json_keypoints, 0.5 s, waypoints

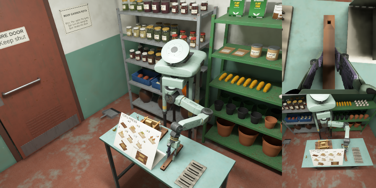R 736 197 826, 36 -5 -93, -15 -99 -1, 33. Base. Camera 1753 653 2105, -71 -46 -53, -49 86 -10
{"arm": {"points": [692.9, 202.8, 937.9, 739.9, 223.4, 826.2, 732.1, 170.7, 825.9]}, "base": [0.0, 0.0, 0.000]}

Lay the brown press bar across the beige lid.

{"arm": {"points": [678.1, 213.6, 1033.2, 704.7, 234.2, 917.5, 712.4, 215.7, 917.8]}}
